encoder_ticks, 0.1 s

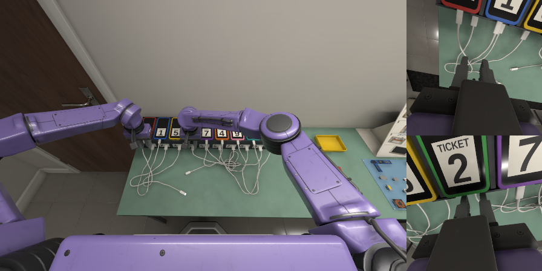R joints 86 -4 65 59 -58 -79 85, 526 57 875, 0 0 -100, -1 -100 0, 22. L joints 107 55 56 107 71 81 -153, 479 258 951, -1 0 -100, 4 -100 0, 25. Torso joints 832. Base. Head 0 55. Camera 122 1 1537, 57 0 -82, 0 -100 0
3021,2006,2786,2720,1385,1152,3013,22,3260,2674,2682,3263,2857,2966,311,25,832,0,0,2048,2048,2675

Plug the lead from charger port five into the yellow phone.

3093,2092,2794,2851,1407,1129,3049,22,3235,2653,2704,3287,2839,2963,536,30,832,0,0,2048,2048,2675
